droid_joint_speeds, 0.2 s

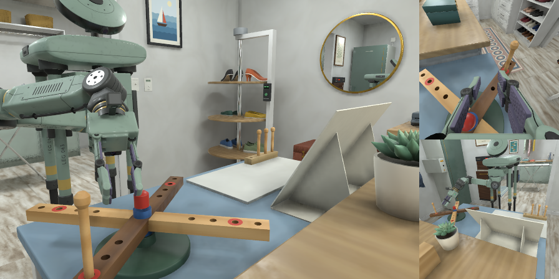R joints 77 99 -78 110 -120 66 56, 836 -219 159, 76 -22 -61, -27 -96 2, 34. Torso joints 591. Base. Camera 1254 -393 315, -74 64 -19, 65 76 0

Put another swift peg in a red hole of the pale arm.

[0.09, 0.01, 0.23, 0.49, 0.24, -0.01, -0.10, 0.71, 0.001, 0.000, 0.000, 0.00]
